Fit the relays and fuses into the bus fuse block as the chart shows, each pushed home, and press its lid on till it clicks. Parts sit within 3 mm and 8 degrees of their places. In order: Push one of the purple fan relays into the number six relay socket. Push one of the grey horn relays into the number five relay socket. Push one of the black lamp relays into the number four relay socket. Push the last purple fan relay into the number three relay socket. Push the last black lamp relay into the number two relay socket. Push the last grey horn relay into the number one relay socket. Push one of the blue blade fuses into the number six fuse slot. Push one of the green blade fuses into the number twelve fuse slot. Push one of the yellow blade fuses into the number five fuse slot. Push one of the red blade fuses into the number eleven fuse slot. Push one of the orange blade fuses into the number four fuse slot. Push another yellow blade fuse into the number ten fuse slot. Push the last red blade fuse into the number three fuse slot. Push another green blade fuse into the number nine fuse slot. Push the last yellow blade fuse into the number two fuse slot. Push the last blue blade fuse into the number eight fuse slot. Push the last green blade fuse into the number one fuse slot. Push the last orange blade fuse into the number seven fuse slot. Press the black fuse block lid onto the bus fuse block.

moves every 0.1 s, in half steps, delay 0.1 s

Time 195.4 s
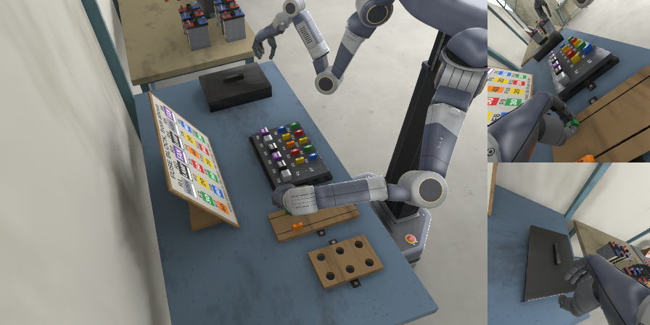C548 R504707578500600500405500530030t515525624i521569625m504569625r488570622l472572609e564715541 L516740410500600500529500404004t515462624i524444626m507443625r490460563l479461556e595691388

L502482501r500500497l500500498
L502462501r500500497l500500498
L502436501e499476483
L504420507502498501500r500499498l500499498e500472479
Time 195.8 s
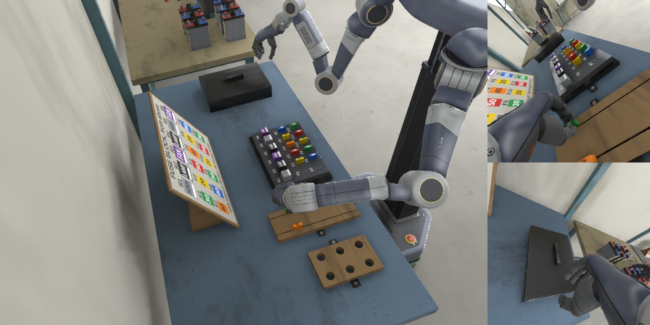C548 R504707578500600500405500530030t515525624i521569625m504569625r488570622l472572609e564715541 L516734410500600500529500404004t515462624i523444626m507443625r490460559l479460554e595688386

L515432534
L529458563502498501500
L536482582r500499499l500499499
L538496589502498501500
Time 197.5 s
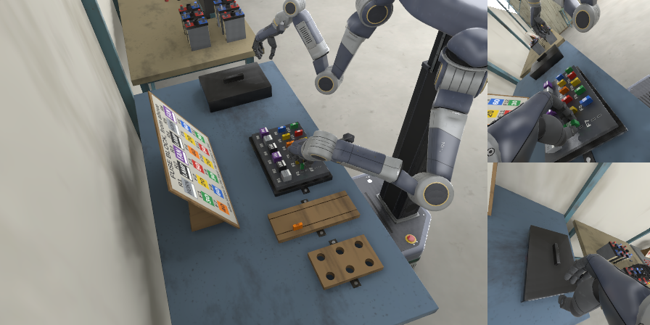C548 R504707578500600500405500530030t515525624i521569625m504569625r488570622l472572609e564715541 L531730448499600502532502405004t515462624i523444626m507443625r490458556l478458551e604700393

L502510501
L502510501
L502512501
L502512501
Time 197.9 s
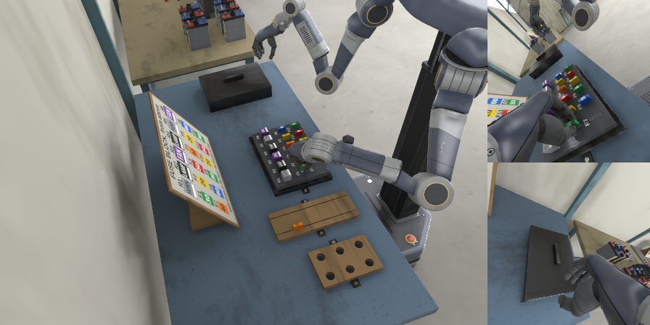C548 R504707578500600500405500530030t515525624i521569625m504569625r488570622l472572609e564715541 L531732448499600502532502405003t515462624i523444626m507443625r490458556l478458551e605701393

hold
hold
hold
L502514501501500498500
L500522500
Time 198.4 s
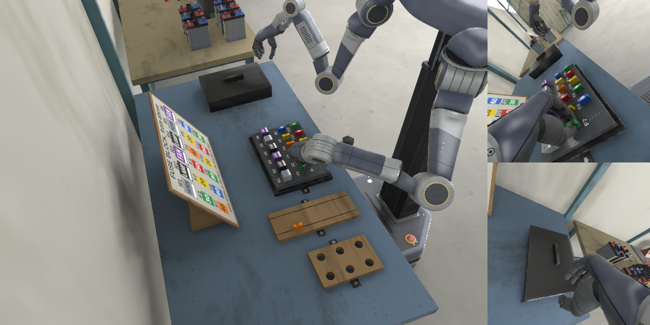C548 R504707578500600500405500530030t515525624i521569625m504569625r488570622l472572609e564715541 L531732448499600502532502405003t515462624i523444626m507443625r490458556l478458551e605701394

L500526500
L502526501
L502522501t504478491i498512495r500499499
L502518501t503478491m499508496
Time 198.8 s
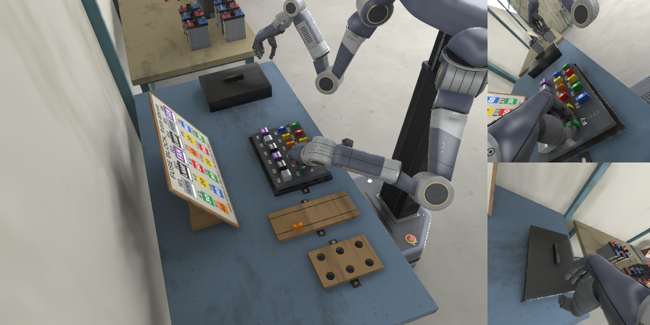C548 R505707578500600500405500530030t515525624i521569625m504569625r488570622l472572609e564715541 L531734448500600502533502405003t515462624i523445626m507444624r490458556l478458551e606702394

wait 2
L502510501t501488496i499506498m499504498
L502502501t501500500i499500500m500501500
L502498501t500502500i500499500m500499500
L502492501t500502500i500497500m500498500
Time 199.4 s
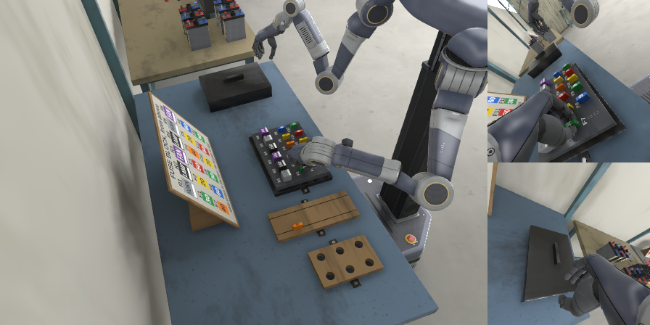C548 R504707578500600500405500530030t515525624i521569625m504569625r488570622l472572609e564715541 L531734448500600502532502405006t515464625i524443626m507443625r490457556l478458551e605702394

L502472499t500503500i500496500m500496500
L500454494500500500500t500505500i500494500m500495500r500501502l500501502
L492456464t500504500r500503503l500501504e488472476
L485468431m500499501r500502506l500501503e494468471
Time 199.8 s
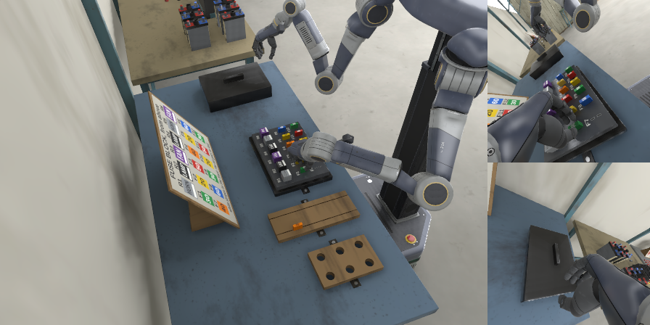C548 R504707578500600500405500530030t515525624i521569625m504569625r488570622l472572609e564715541 L530727446500600502532502405015t515468625i524438626m507438625r490458557l478459552e603698391

L482484411500502500500r500501504l501501505e500472473
L482496405l501501504
L481502403498502499500i500501500m499500500r500500502l501501504
L480502404r500500502l500500502
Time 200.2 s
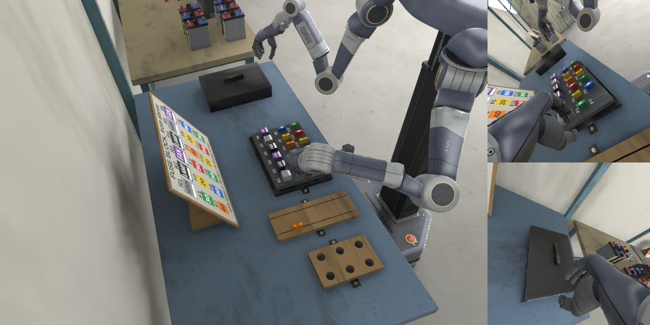C548 R504707578500600500405500530030t515525624i521569625m504569625r488570622l472572609e564715541 L526724427500600502531502405017t515469625i524437626m507438626r490460562l479461558e603692386

L478502404498502501500r500500502
L480504406498504501500r500500502
L482514411r500500502e481468486
L484528420e482474490
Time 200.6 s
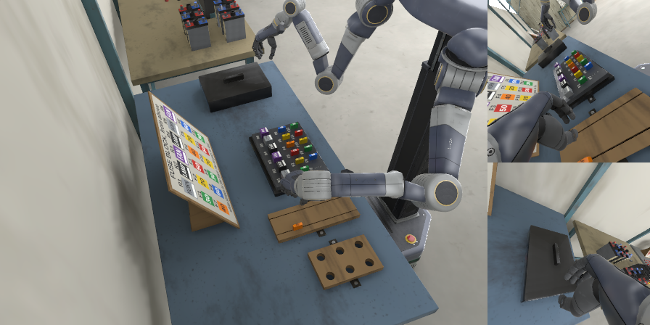C548 R504707578500600500405500530030t515525624i521569625m504569625r488570622l472572609e564715541 L521725406500600501529501404017t515469625i524437626m506437626r490460565l478461559e599686383

L490540449r500500501e488490499
L496540480
L501526496
L502510499498500501500
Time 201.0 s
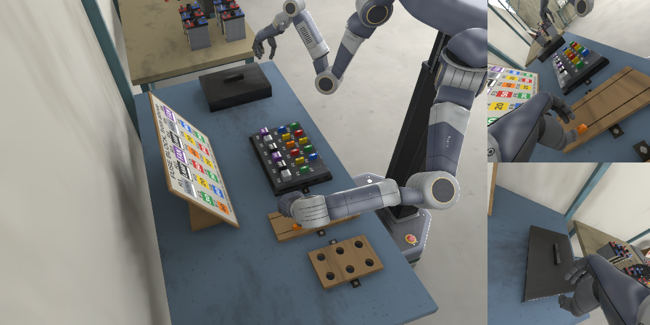C548 R504707578500600500405500530030t515525624i521569625m504569625r488570622l472572609e564715541 L519732396501600501529501404017t515469625i524438626m506437625r490460566l478461559e598686383

hold
hold
L504516501
L504530501t500495500i500506500m500505500
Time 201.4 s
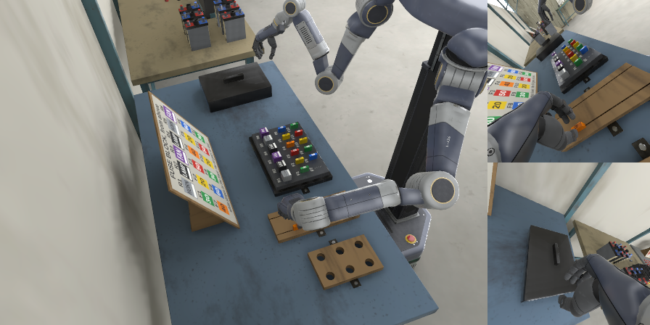C548 R504707578500600500405500530030t515525624i521569625m504569625r488570622l472572609e564715541 L519733396500600500529500404017t515469625i524438626m506437626r490460566l478461559e598686383

L504534501t500494500i500507500
L502528501t500494500i500507500m500506500
L502516501t500494500i500508499m500506500
L502506501t500498499i500503499m500501499
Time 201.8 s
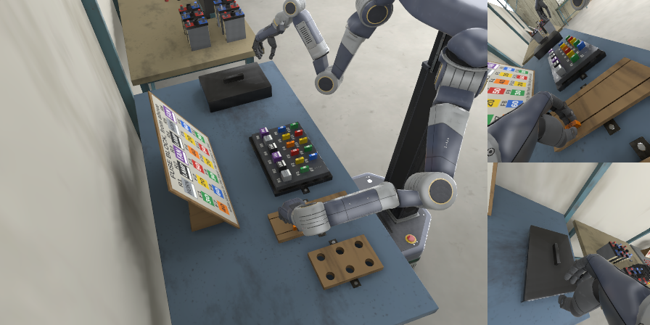C548 R504707578500600500405500530030t515525624i521569625m504569625r488570622l472572609e564715541 L520739396500600500529500404007t515465625i524443627m506443626r490460566l478461559e598688385

L502504501t501491496i498506497m500504497r500500499l501500499
Lt502482493i497509496m500506496r500500497l501500497
Lt503477491i497512495m499509495
Lt503479492m499509496r500500497
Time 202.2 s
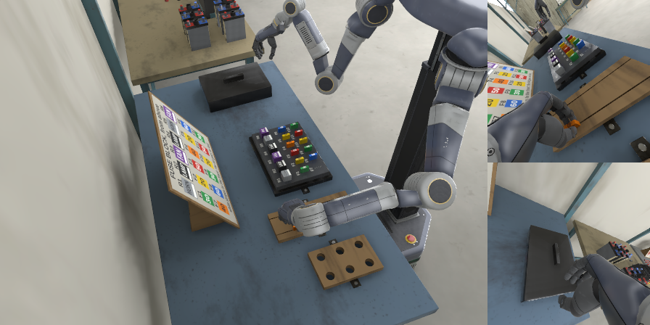C548 R504707578500600500405500530030t515525624i521569625m504569625r488570622l472572609e564715541 L520739396500600500529500404004t515463624i524445626m506444625r490460564l479460557e598688385

L502502501r500500497l501500498
Ll501499498
L502498501r500500497l500500498
L502480501l500500498
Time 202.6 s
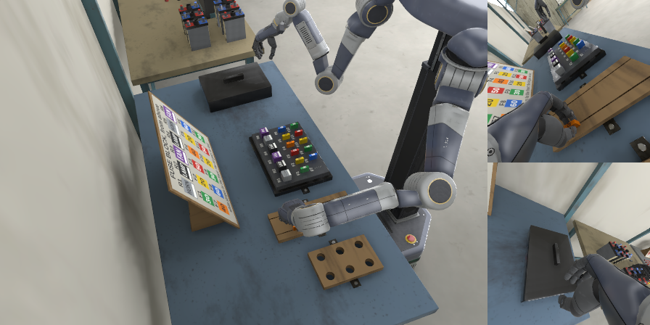C548 R504707578500600500405500530030t515525624i521569625m504569625r488570622l472572609e564715541 L520739396500600500529500404004t515463624i524445626m506444625r490460560l479460555e598688385

L502454501r500499497l500500498
L503426505
L508412515502498501500l500499498e506474481
L521434548e520494487
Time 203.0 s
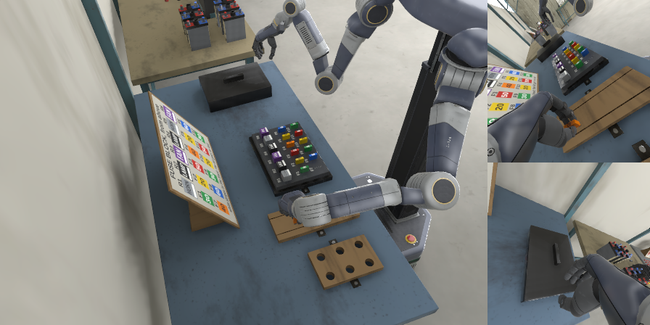C548 R504707578500600500405500530030t515525624i521569625m504569625r488570622l472572609e564715541 L520725397500600500530500405004t515463624i524445626m506444625r490459558l479460552e599684382

L535468579r500499499
L542492596501498498500
L543500600
L543502600502498501500r499499499l500499499
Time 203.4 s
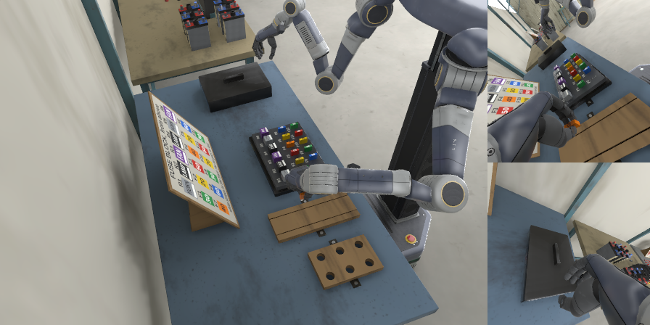C548 R504707578500600500405500530030t515525624i521569625m504569625r488570622l472572609e564715541 L528720417500600500531500405004t515463624i524445626m506444625r490459557l478459551e605691384

L543502600e523532519
L543500600502498501500e518526518
L544502598
L541514595502498501500
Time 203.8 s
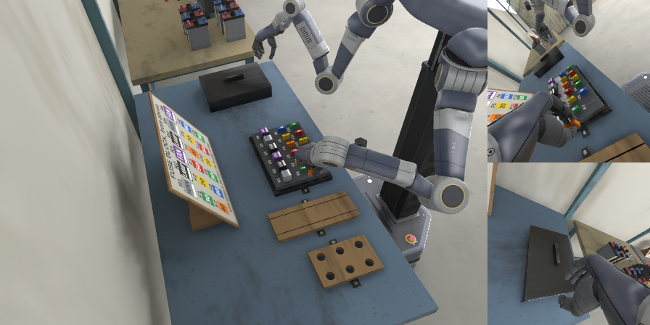C548 R504707578500600500405500530030t515525624i521569625m504569625r488570622l472572609e564715541 L537721439499600501532501405004t515463624i524445626m506444625r490458556l478458551e610698389

L537526586
L525538555
L512544522
L505530506
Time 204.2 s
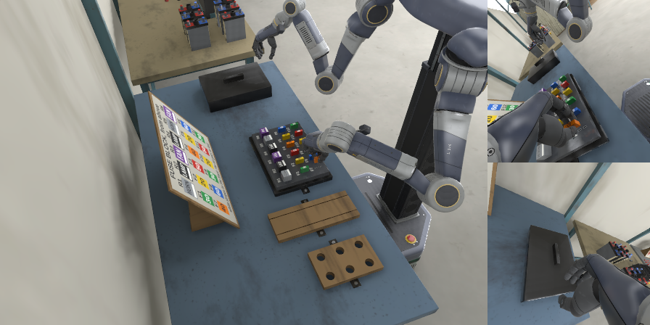C548 R504707578500600500405500530030t515525624i521569625m504569625r488570622l472572609e564715541 L542728451499600501533501406004t515463624i524445626m506444625r490458556l478458551e613704395

L502512501
hold
hold
L502504501
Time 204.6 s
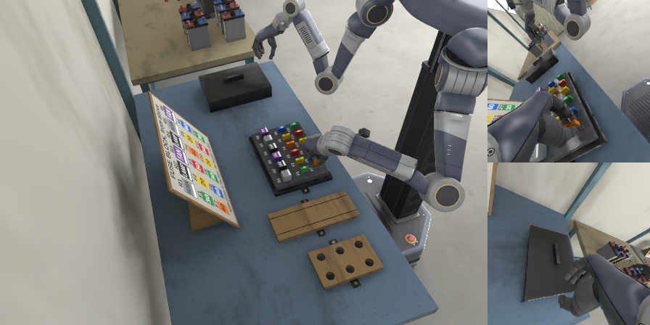C548 R504707578500600500405500530030t515525624i521569625m504569625r488570622l472572609e564715541 L543729451499600502533502406004t515463624i524445626m506444625r490458556l478458551e614705395

L500508500
L500512500500498500500
L502512501
L502512501
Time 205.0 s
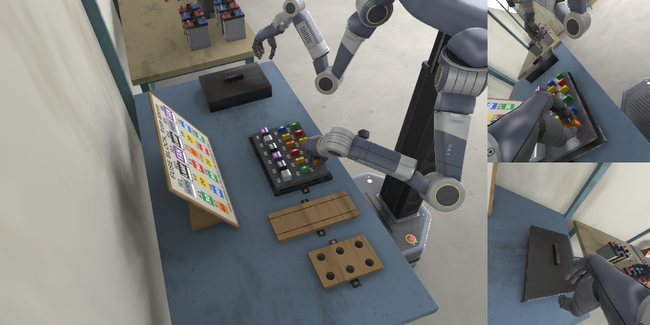C548 R504707578500600500405500530030t515525624i521569625m504569625r488570622l472572609e564715541 L542731451499600502534502406004t515463624i524445626m506444625r490458556l478458551e615706396

L502510501
L502508501
hold
hold
L502514501e505500497
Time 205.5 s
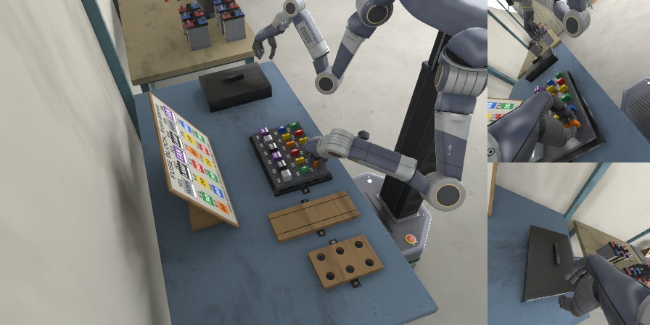C548 R504707578500600500405500530030t515525624i521569625m504569625r488570622l472572609e564715541 L542732452499600502534502406004t515463624i524445626m506444625r490458556l478458551e615706397

L502522501
L502524499
L502526499
L500522500
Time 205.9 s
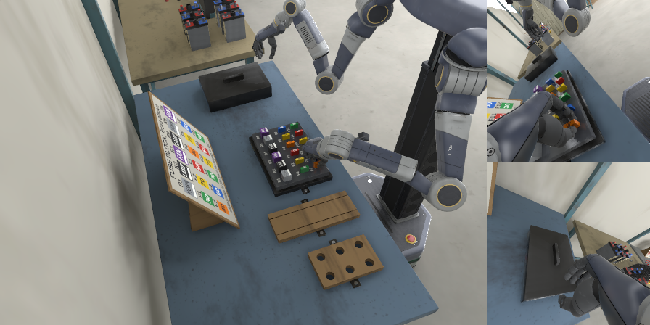C548 R504707578500600500405500530030t515525624i521569625m504569625r488570622l472572609e564715541 L543734452499600502534502406003t515463624i524445626m506444625r490458556l478458551e616706397

hold
hold
R485504500500512500500 L500510500t501489497i499506498m500505498
R471506500500524500500 L502502501t499500500i500501500m500501500
R461508499500530500500 L502498501t500501500i500499500m500499500
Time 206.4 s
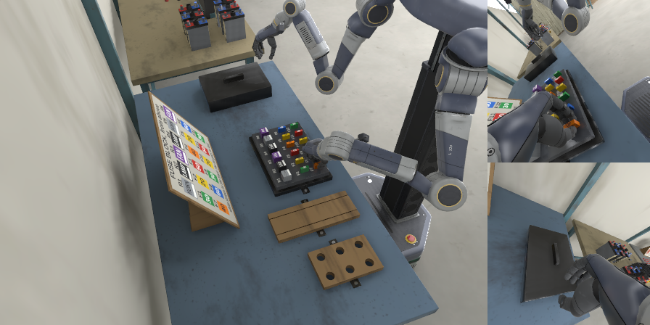C548 R502707578500600499407500536030t515525624i521569625m504569625r488570622l472572609e563715540 L543734452499600502534502406004t514464624i524445626m506444625r490458556l478458551e616706397

R461508499502532501500 L500492500t500502500i500497500m500497500
R461506499502534501500 L502472501t500503500i500496500m500496500
R461506499500534500500 L503448497t500504500i500493500m500495500r500501502l500501501
R460508501500534500500 L505434476i499495500r501503503l501502505
